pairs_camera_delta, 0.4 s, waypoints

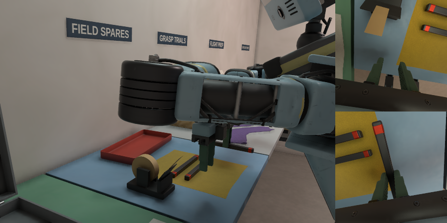R 220 118 1047, -3 98 22, 49 -18 86, 15. L 105 141 757, -3 98 21, 49 -17 86, 34. Base. Camera 1199, 4 -98 -21

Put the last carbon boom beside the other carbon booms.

R: position x=-30 y=+4 z=-42 rotation rx=-0.9 ry=+24.0 rz=+5.6 grip=-6 | L: position x=-1 y=+0 z=-1 | base forward=+0 left=+0 turn_left=+0.0
